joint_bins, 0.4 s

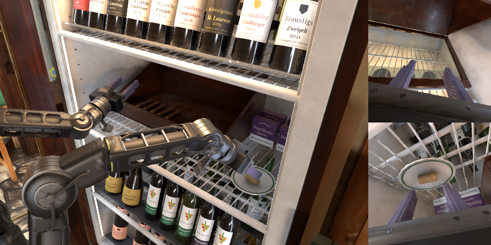R joints -73 31 -101 89 24 44 -16, 621 -360 1266, 68 -20 -71, 28 96 0, 56. L joints -121 17 -95 117 -123 47 124, 597 139 1422, 95 25 17, -25 97 0, 59. Torso joints 587. Camera -18 -616 1808, 68 54 -50, 63 -78 1

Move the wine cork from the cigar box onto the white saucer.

43 143 49 165 130 133 121 184 129 128 129 128 128 128 128 138 128
